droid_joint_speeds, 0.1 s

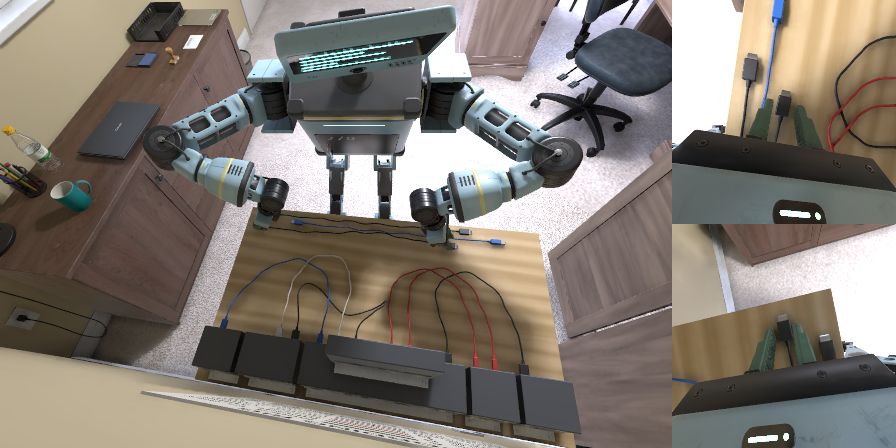R joints 130 51 -124 135 -104 97 -1, 342 -321 35, -4 -50 -86, -100 7 0, 25. L joints 125 47 -117 130 -108 100 -11, 383 297 34, 6 50 -86, 99 -12 0, 31. Torso joints 381. Base. Camera 849 62 932, -49 -12 -86, -9 99 -8

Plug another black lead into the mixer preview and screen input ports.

[-0.07, 0.04, -0.06, -0.03, -0.13, -0.05, -0.02, 0.78, -0.08, 0.01, -0.07, -0.04, -0.12, -0.07, 0.00, 0.72, -0.001, 0.000, 0.000, 0.00]
